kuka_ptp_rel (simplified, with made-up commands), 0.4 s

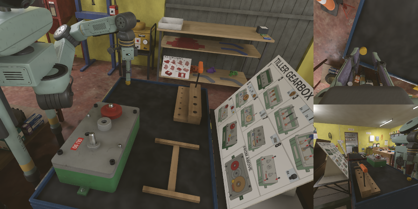R joints -101 107 57 122 56 106 138, 498 184 57, 0 0 -100, 18 -98 0, 34. Torso joints 599. Base. Camera 558 -651 480, 9 81 -58, 100 -7 6

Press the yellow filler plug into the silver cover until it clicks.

PTP_REL {A1 -0.93, A2 0.76, A3 0.94, A4 -0.62, A5 0.12, A6 -0.78, A7 1.05}
SET_torso({t1 -1.1})
